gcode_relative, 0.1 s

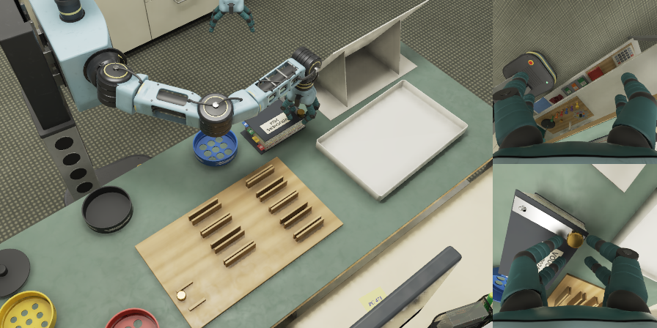R 567 -395 82, 0 0 -100, 64 -77 0, 32, tips 19 -24 131, 19 24 131, -19 23 131, -19 -23 131. L 570 49 107, 0 1 -100, 88 -48 0, 112, tips 19 72 127, 19 -72 127, -19 -72 127, -19 73 127. Base. Camera -91 -1235 1297, 28 51 -81, 87 -49 0

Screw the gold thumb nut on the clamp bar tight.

T1 G91 G1 X3.5 Y-1.4 Z0.0 A0.0 B0.0 C12.0 S32.0
